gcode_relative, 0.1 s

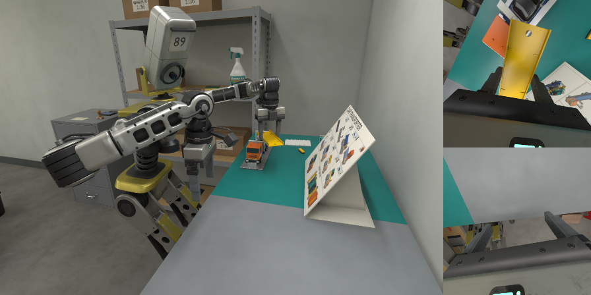R 302 -354 969, 0 0 -100, 0 -100 0, 110. L 444 104 950, 1 0 -100, 93 37 1, 59. Base. Camera 494 -899 1294, -23 90 -37, 97 23 -4

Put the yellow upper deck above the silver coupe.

T2 G91 G1 X1.8 Y27.9 Z2.4 A0.1 B0.0 C-5.1 S49.2
